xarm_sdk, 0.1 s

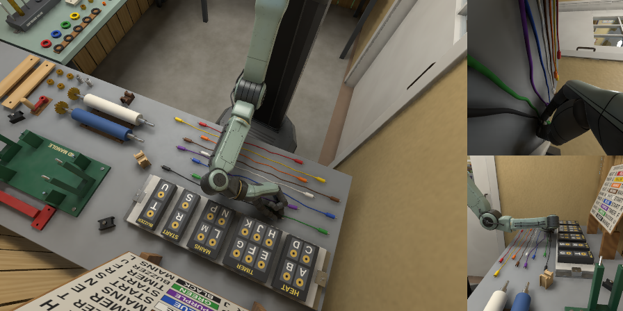R 572 316 15, 31 77 -56, -93 37 0, 2, tips 20 43 150, 21 74 151, 8 52 90, -13 48 80. Base. Camera 790 249 852, -36 -19 -91, -50 86 2
arm.set_servo_cartesian([572.0, 316.0, 15.5, 179.9, 56.1, -111.8])
arm.set_gripper_position(13)
arm.move_thumb(19.5, 42.5, 149.5)
arm.move_index(21.0, 74.5, 151.1)
arm.move_middle(8.0, 52.4, 90.0)
arm.move_ring(-13.0, 48.3, 80.0)
base.move(0.0, 0.0, 0.0)

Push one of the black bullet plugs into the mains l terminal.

arm.set_servo_cartesian([572.5, 316.2, 14.6, 180.0, 56.0, -111.7])
arm.set_gripper_position(3)
arm.move_thumb(19.5, 50.0, 147.4)
arm.move_index(22.0, 66.0, 149.0)
arm.move_middle(8.0, 52.0, 87.0)
arm.move_ring(-13.0, 48.3, 77.0)
